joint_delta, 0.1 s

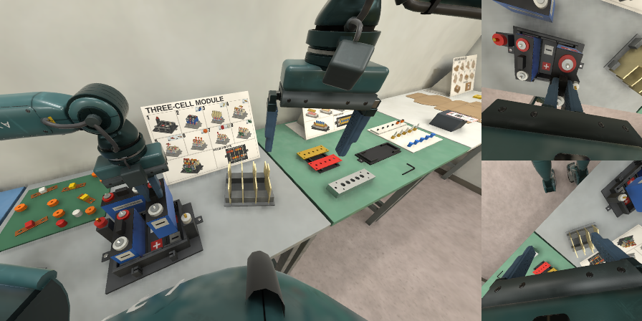R joints 124 30 -88 108 -56 98 -99, 344 -77 336, 0 0 -100, 0 100 0, 110. L joints 120 66 -110 133 -76 87 95, 326 238 185, 1 -1 -100, 50 -86 2, 14. Torso joints 409. Base. Camera 114 9 495, 75 8 -66, 10 -99 0

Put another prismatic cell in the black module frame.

R500501500502500499501500 L471503487508465478506486 B500500500
